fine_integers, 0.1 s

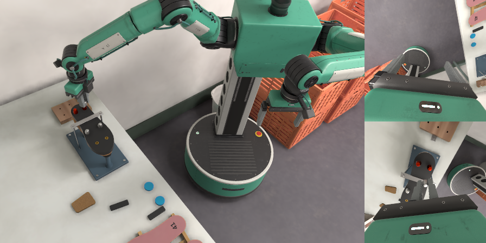R 357 -756 229, 0 0 -100, -92 40 0, 16. L 570 -97 386, 0 0 -100, 0 -100 0, 110. Base. Camera 1189 -475 1125, -64 8 -77, 3 100 7
35725,-75608,22886,17205,-26270,-3,1635,57000,-9714,38639,-31391,-13,39,11000,0,0,0

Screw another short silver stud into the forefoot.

40257,-72206,22942,18319,-25617,-69,936,57012,-9705,38629,-31383,-12,47,11000,0,11,3
